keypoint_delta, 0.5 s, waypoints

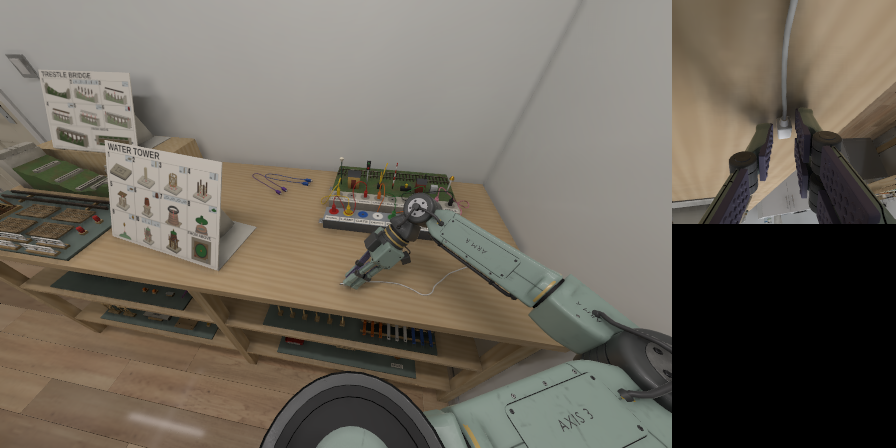R 44 507 338, -61 77 -19, 11 -16 -98, 18. Base. Camera 533, 0 68 73, 100 0 0

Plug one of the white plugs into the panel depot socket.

R498500500503498482499504517 B500500500
